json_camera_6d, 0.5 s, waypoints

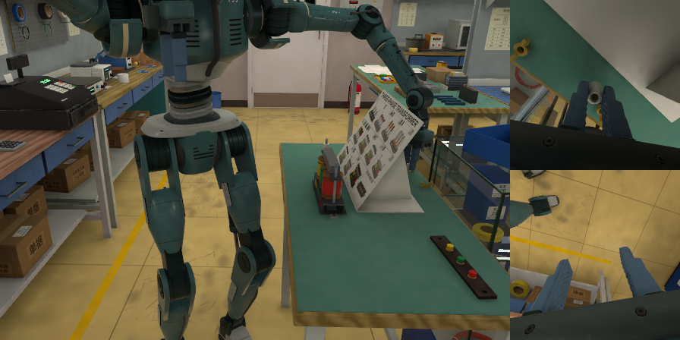R -146 -177 779, 0 93 37, 46 33 -82, 57. L 484 -17 1350, -2 93 37, -48 -34 81, 17. Base. Camera 525, 0 -93 -37
{"right": {"position": [-0.146, -0.177, 0.779], "rotation": [0.886, -0.170, 0.432, 0.464, 0.331, -0.822], "gripper": 0.057}, "left": {"position": [0.484, -0.017, 1.350], "rotation": [-0.879, 0.163, -0.447, -0.476, -0.335, 0.813], "gripper": 0.017}, "base": [0.000, 0.000, 0.000]}

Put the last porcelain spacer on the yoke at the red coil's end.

{"right": {"position": [-0.146, -0.178, 0.780], "rotation": [0.886, -0.168, 0.433, 0.465, 0.330, -0.822], "gripper": 0.057}, "left": {"position": [0.486, -0.199, 1.268], "rotation": [-0.864, 0.170, -0.474, -0.503, -0.333, 0.798], "gripper": 0.013}, "base": [0.000, 0.000, 0.000]}
